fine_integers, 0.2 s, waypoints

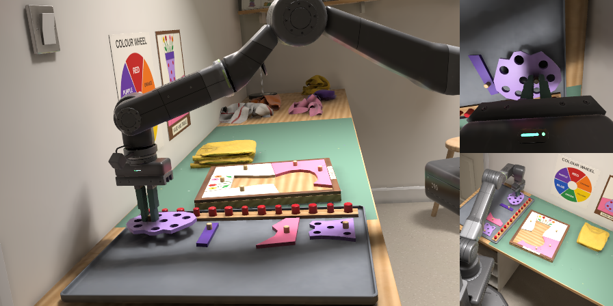R 788 -129 51, 0 0 -100, 91 -42 0, 11. Base. Camera 733 960 420, -12 -97 -23, -98 14 -10
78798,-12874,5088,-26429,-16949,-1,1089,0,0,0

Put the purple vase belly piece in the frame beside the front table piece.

76534,-14188,8396,-27137,-15777,10,600,3,2,-1
